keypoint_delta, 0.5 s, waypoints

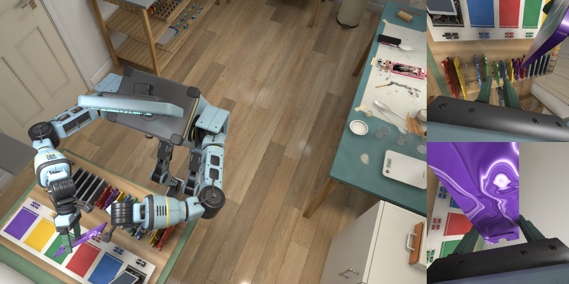R -513 1143 263, 8 67 -74, 8 -74 -67, 81. L -360 1166 360, -28 94 22, -70 -35 62, 24. Base. Camera 1417, -1 86 51, 100 1 0

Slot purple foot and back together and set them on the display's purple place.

R494469506540504535482549526 L490527584540526455555503466 B500500500
